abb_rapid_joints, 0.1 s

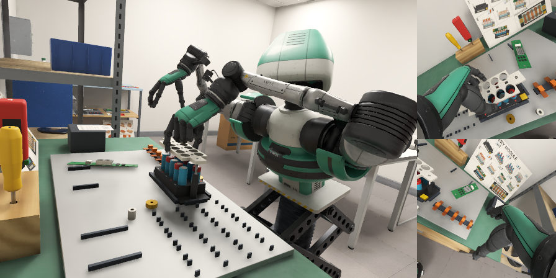R joints 129 89 -68 129 -86 95 -140, 421 -308 185, 0 0 -100, 100 0 0, 96, tips 15 -12 123, 21 106 124, 4 106 125, -13 107 122, -28 104 102. L joints 129 36 -87 115 78 -81 86, 510 1 125, -1 -20 -98, -100 -1 2, 44, tips 15 -7 125, 15 -87 126, 6 -45 63, -10 -42 56, -22 -42 51. Torso joints 120. Base. Camera 821 587 313, -54 -81 -24, -84 52 13
T_ROB_R: MoveAbsJ [129.2,88.6,-68.2,128.8,-85.8,95.4,-139.5], vmax, fine, tool0;
T_ROB_R: g_MoveTo 96.0;
T_ROB_R: Set_thumb [15.0,-12.0,123.1];
T_ROB_R: Set_index [21.1,105.6,124.2];
T_ROB_R: Set_middle [4.0,106.3,125.3];
T_ROB_R: Set_ring [-12.5,106.7,121.6];
T_ROB_R: Set_little [-28.1,104.4,102.2];
T_ROB_L: MoveAbsJ [129.3,35.9,-87.0,115.0,78.4,-81.5,86.1], vmax, fine, tool0;
T_ROB_L: g_MoveTo 43.9;
T_ROB_L: Set_thumb [15.3,-7.0,124.8];
T_ROB_L: Set_index [15.1,-86.6,125.5];
T_ROB_L: Set_middle [6.3,-45.1,62.9];
T_ROB_L: Set_ring [-9.9,-42.1,56.2];
T_ROB_L: Set_little [-22.0,-41.9,50.9];
Set_torso [119.9];
Set_base [0.0,0.0,0.0];

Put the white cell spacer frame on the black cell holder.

T_ROB_R: Set_thumb [14.9,-12.0,123.1];
T_ROB_L: MoveAbsJ [128.8,36.0,-87.3,115.5,77.6,-81.1,86.6], vmax, fine, tool0;
T_ROB_L: g_MoveTo 28.7;
T_ROB_L: Set_thumb [15.9,-22.6,124.0];
T_ROB_L: Set_index [16.2,-72.1,124.8];
T_ROB_L: Set_middle [6.3,-44.6,63.2];
T_ROB_L: Set_ring [-10.0,-41.9,56.4];
T_ROB_L: Set_little [-21.6,-41.5,51.5];
